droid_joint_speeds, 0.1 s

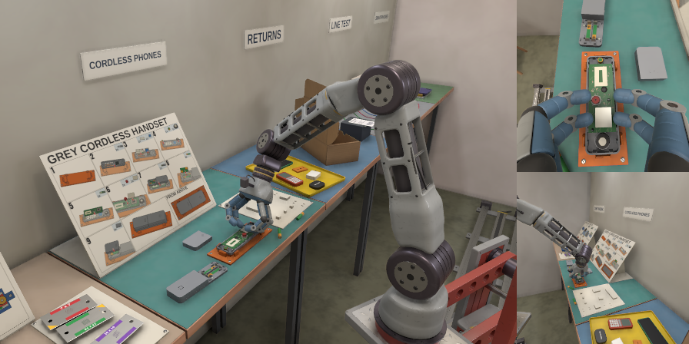R joints 70 14 117 41 59 -31, 602 -367 836, 52 23 -82, 44 -90 2, 28, tips 18 -22 130, 18 21 130, -18 22 130, -18 -22 130. Torso joints 178. Base. Camera 1078 524 1467, -46 -79 -41, -87 50 2

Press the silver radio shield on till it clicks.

[0.00, -0.03, -0.03, -0.02, 0.05, 0.05, 0.77, 0.000, 0.000, 0.000, 0.000, 0.000, 0.000, 0.000, 0.000, 0.000, 0.000, 0.000, 0.000, 0.000, 0.000, 0.000, 0.00]
